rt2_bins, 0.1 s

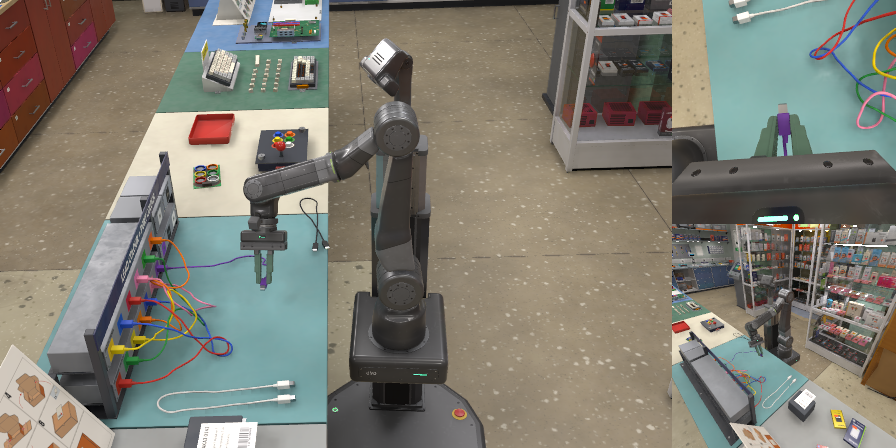R 142 -339 113, 51 0 -86, -1 -100 -1, 15. Base. Camera 1596 -13 1228, -83 -8 -54, -8 100 -3

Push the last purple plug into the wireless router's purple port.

0 115 114 128 128 128 108 255 128 128 128
